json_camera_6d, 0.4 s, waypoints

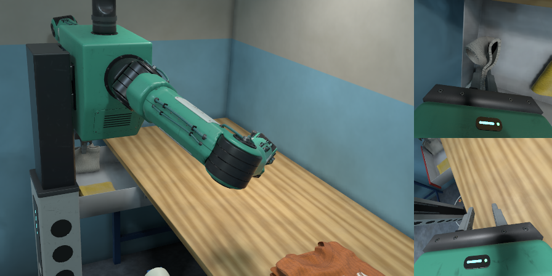R 85 133 1536, -34 49 80, 94 19 29, 42. L -578 56 2208, -18 80 57, 42 59 -69, 10. Base. Camera 1696, 6 -93 -37
{"right": {"position": [0.085, 0.133, 1.536], "rotation": [0.007, -0.852, 0.523, 0.939, 0.185, 0.290], "gripper": 0.042}, "left": {"position": [-0.578, 0.056, 2.208], "rotation": [0.887, -0.117, 0.446, 0.424, 0.588, -0.689], "gripper": 0.010}, "base": [0.000, 0.000, 0.000]}

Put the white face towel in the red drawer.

{"right": {"position": [0.085, 0.133, 1.536], "rotation": [0.007, -0.853, 0.522, 0.939, 0.186, 0.291], "gripper": 0.042}, "left": {"position": [-0.556, 0.118, 2.178], "rotation": [0.888, -0.119, 0.445, 0.369, 0.762, -0.532], "gripper": 0.006}, "base": [0.000, 0.000, 0.000]}
